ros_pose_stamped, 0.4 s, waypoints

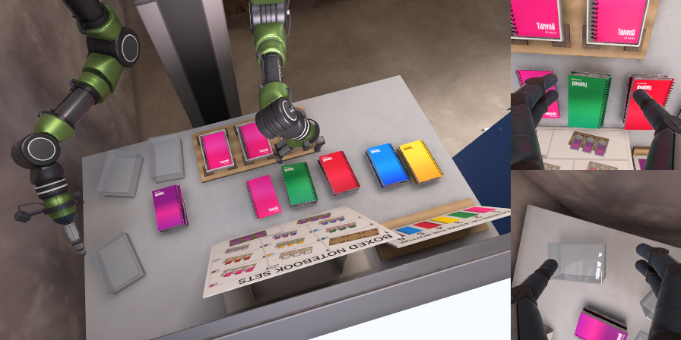R 468 -421 160, 30 -29 -91, -91 -37 -19, 102, tips 0 -60 146, 12 59 147, -12 59 146. L 398 214 107, -5 0 -100, 5 100 0, 98, tips 0 58 146, 12 -57 147, -12 -57 147. Base. Camera 755 26 881, -40 6 -91, 27 96 -6
right_pose: {position: {x: 0.4682, y: -0.4208, z: 0.1602}, orientation: {x: 0.801, y: -0.559, z: 0.213, w: 0.032}}
right_gripper: {position: 0.1018}
right_thumb: {thumb_x: 0.0000, thumb_y: -0.0598, thumb_z: 0.1455}
right_index: {index_x: 0.0115, index_y: 0.0587, index_z: 0.1467}
right_middle: {middle_x: -0.0115, middle_y: 0.0595, middle_z: 0.1464}
left_pose: {position: {x: 0.3981, y: 0.2137, z: 0.1066}, orientation: {x: -0.026, y: -0.999, z: 0.000, w: 0.023}}
left_gripper: {position: 0.0976}
left_thumb: {thumb_x: 0.0000, thumb_y: 0.0580, thumb_z: 0.1455}
left_index: {index_x: 0.0115, index_y: -0.0565, index_z: 0.1470}
left_middle: {middle_x: -0.0115, middle_y: -0.0569, middle_z: 0.1468}
base: {forward: 0.0000, left: 0.0000, turn_left: 0.000}

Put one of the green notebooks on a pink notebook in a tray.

right_pose: {position: {x: 0.4671, y: -0.4214, z: 0.1603}, orientation: {x: 0.801, y: -0.559, z: 0.213, w: 0.032}}
right_gripper: {position: 0.1022}
right_thumb: {thumb_x: 0.0000, thumb_y: -0.0600, thumb_z: 0.1455}
right_index: {index_x: 0.0115, index_y: 0.0591, index_z: 0.1467}
right_middle: {middle_x: -0.0115, middle_y: 0.0599, middle_z: 0.1465}
left_pose: {position: {x: 0.4397, y: 0.2014, z: 0.0867}, orientation: {x: -0.035, y: -0.999, z: 0.003, w: 0.002}}
left_gripper: {position: 0.0982}
left_thumb: {thumb_x: 0.0000, thumb_y: 0.0583, thumb_z: 0.1455}
left_index: {index_x: 0.0115, index_y: -0.0569, index_z: 0.1469}
left_middle: {middle_x: -0.0115, middle_y: -0.0573, middle_z: 0.1467}
base: {forward: 0.0001, left: -0.0001, turn_left: 0.000}
